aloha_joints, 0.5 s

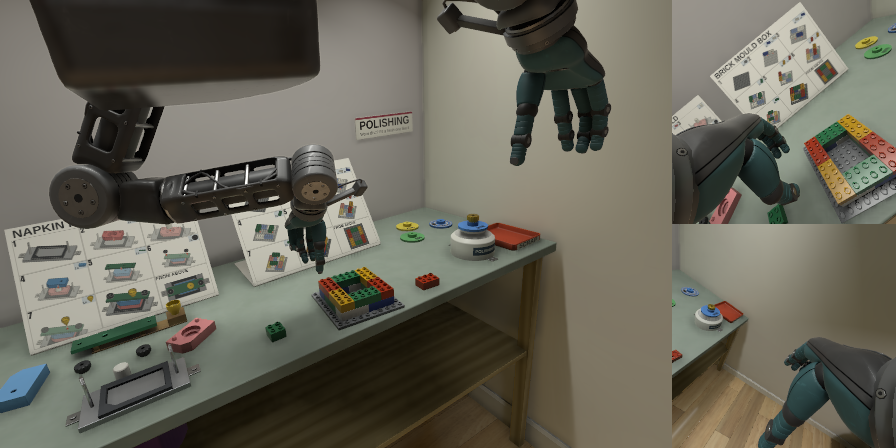R joints 85 51 -97 142 42 -88 94, 389 -113 354, 0 0 -100, 100 0 0, 96, tips 15 -12 123, 21 106 124, 4 106 125, -13 107 122. L joints -37 13 -28 133 -42 -108 107, 202 233 134, 0 -1 -100, -10 -99 1, 46, tips 15 -16 124, 24 -77 125, 7 -77 125, -10 -40 66. Torso joints 609. Base. Camera -63 -375 430, 45 84 -32, 86 -50 -9
[-0.639, 0.233, -0.488, 2.322, -0.728, -1.885, 1.860, 0.48, 0.015, -0.016, 0.124, 0.024, -0.077, 0.125, 0.007, -0.077, 0.125, -0.010, -0.040, 0.066, 1.478, 0.883, -1.685, 2.485, 0.741, -1.542, 1.642, 1.00, 0.015, -0.012, 0.123, 0.021, 0.106, 0.124, 0.004, 0.106, 0.125, -0.013, 0.107, 0.122, 0.609, 0.000, 0.000, 0.000]

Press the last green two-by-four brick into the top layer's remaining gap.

done
